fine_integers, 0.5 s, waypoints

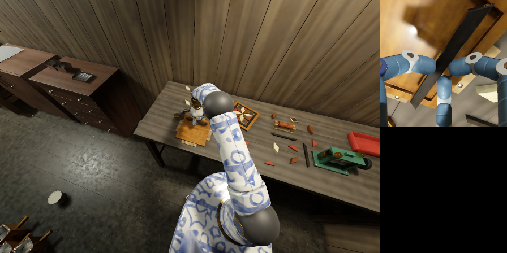R 537 320 838, 1 0 -100, 100 3 1, 15, tips 0 -18 132, 12 8 132, -12 8 132. Base. Camera 6 175 1583, 52 19 -83, 34 -94 0
53689,32039,83768,21886,22482,98,1524,0,-1814,13244,1195,798,13216,-1197,791,13195,0,0,0

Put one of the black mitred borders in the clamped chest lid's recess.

55803,32286,82289,22227,22573,566,1186,0,-1600,13144,1194,597,13172,-1200,588,13153,-9,4,-1
